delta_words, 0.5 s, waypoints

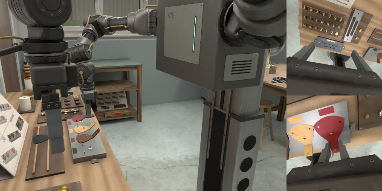R -255 406 1027, 0 100 0, -35 0 94, 26. L -155 177 376, 0 100 0, -39 0 92, 110. Base. Camera 450, 0 29 96, 100 -1 0

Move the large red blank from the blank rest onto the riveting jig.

R right 1 down 15 away 1 tipaway 0 close 26 L right 0 B500500500
